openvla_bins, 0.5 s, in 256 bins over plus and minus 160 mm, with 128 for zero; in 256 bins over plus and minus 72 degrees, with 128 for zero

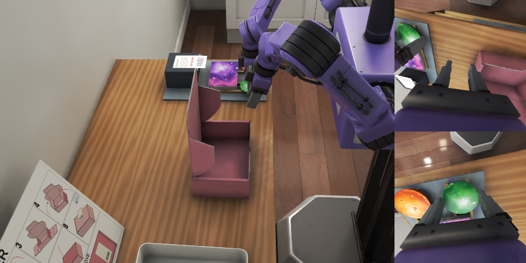R 191 -167 1545, 8 73 68, -11 68 -72, 83. L 168 -101 1348, -18 60 78, -14 77 -62, 41. Base. Camera 980, -7 -73 -68

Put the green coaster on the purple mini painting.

112 106 122 128 128 128 198 128 128 128 128 128 128 110 128 128 128
